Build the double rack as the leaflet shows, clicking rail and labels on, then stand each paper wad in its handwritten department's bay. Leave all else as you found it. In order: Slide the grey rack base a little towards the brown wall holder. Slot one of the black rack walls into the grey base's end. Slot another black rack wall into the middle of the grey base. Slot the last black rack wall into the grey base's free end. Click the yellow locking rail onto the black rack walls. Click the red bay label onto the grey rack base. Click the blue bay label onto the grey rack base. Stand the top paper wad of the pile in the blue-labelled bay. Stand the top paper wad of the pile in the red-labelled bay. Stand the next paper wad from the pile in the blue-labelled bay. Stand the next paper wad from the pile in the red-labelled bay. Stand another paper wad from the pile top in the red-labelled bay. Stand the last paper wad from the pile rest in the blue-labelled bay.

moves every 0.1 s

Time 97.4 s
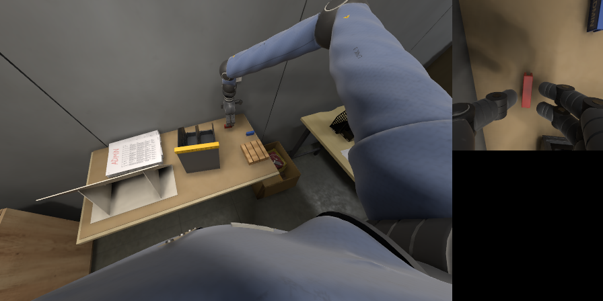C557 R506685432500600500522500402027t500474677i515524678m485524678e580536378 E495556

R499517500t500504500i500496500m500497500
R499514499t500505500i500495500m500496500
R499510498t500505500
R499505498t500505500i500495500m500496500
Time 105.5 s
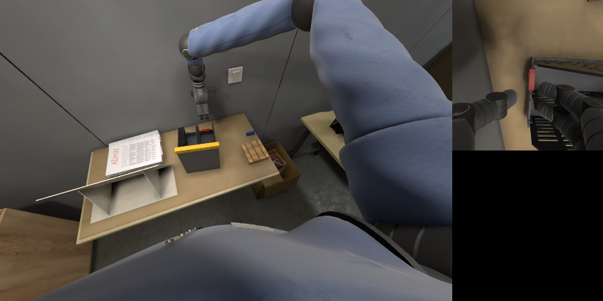C557 R471652418502600496517495402028t500474676i515525678m485525678e559525378 E495556

R527473503501498500500e525484497
R542493506500498501500e535493497
R554506508500498501500e542501497
R559512509501498500500
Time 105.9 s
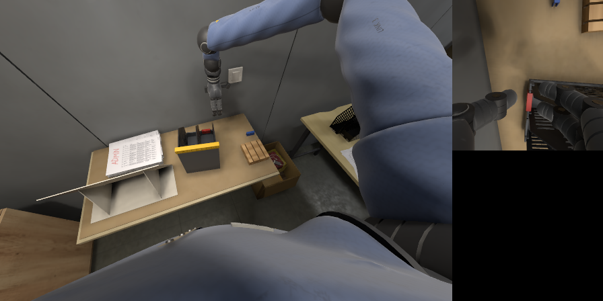C557 R491650421501600497520497402028t500474676i515525678m485525678e575520376 E495556

R559512509501498500500
R558513508501498500500
R557515508501497500500e540508492
R552525507501497500500e534513493
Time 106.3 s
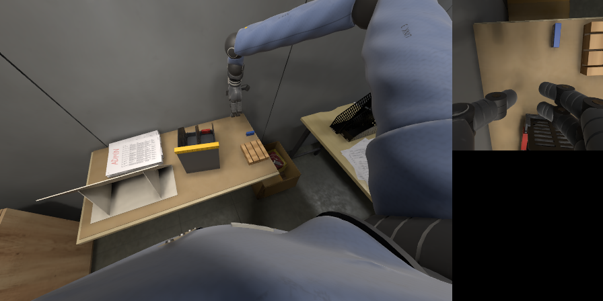C557 R516657426500600498524498403028t500474676i515525678m485524678e595522373 E495556

R543535505501498500500e526521496
R529542503501498500500e514526500
R515542502502498500500
R505531500
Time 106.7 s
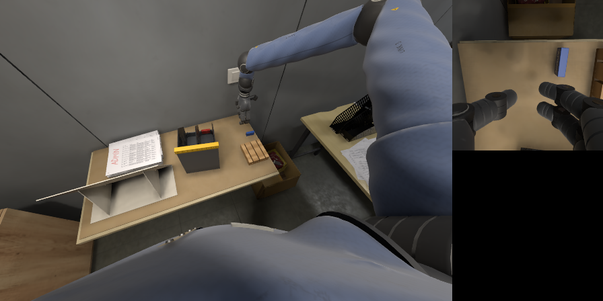C557 R527676427500600499527499404028t500474676i515525678m485524678e602532372 E495556

R500517499
R499506498
hold
hold
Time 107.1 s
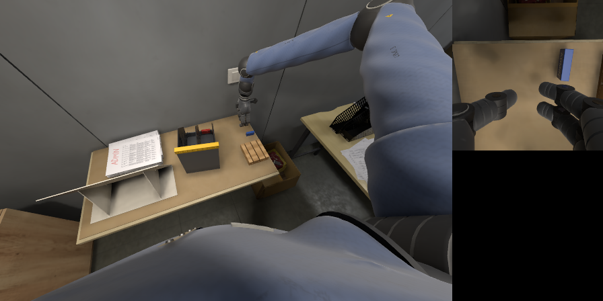C557 R528679427500600500527500404028t500474676i515525678m485524678e602535373 E495556

hold
hold
hold
R498499498
R497498498
